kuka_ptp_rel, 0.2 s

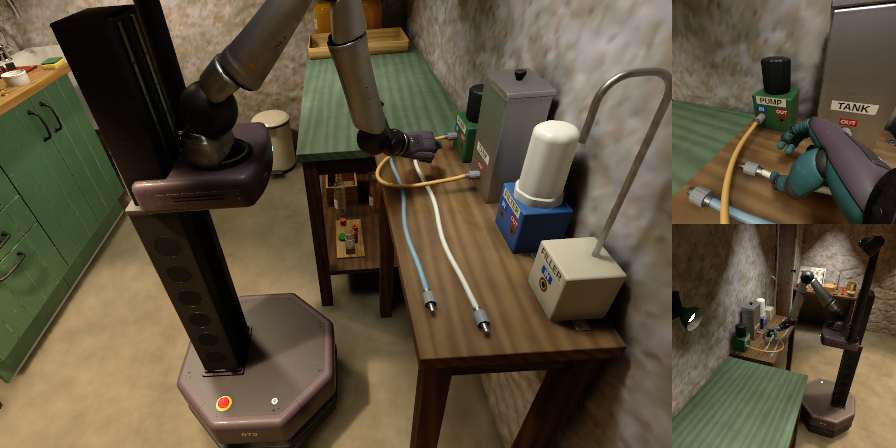R joints 3 49 10 118 -36 -46 48, 538 183 864, 13 65 -75, 98 3 19, 35, tips 15 22 124, 24 71 126, 6 72 125, -10 40 66, -22 39 60. Torso joints 681. Base. Camera 333 -790 1402, -3 78 -62, 100 -2 -7

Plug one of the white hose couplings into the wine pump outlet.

PTP_REL {A1 -0.54, A2 1.44, A3 -0.15, A4 -0.61, A5 0.79, A6 -0.64, A7 -0.81}
GRIP(35.1)
